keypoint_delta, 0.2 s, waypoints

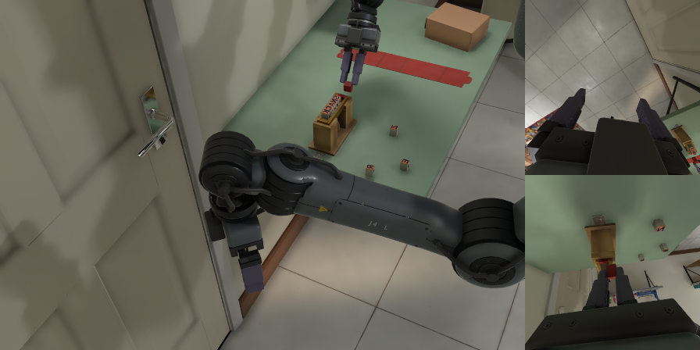R 129 878 1154, -26 75 -61, 92 -1 -40, 17. L -96 753 552, 0 100 0, -26 0 96, 94. Base. Camera 1806, -7 72 70, 100 9 0

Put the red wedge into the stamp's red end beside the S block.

R495520497491479486458480495 L500500500500500499500500499 B500500500
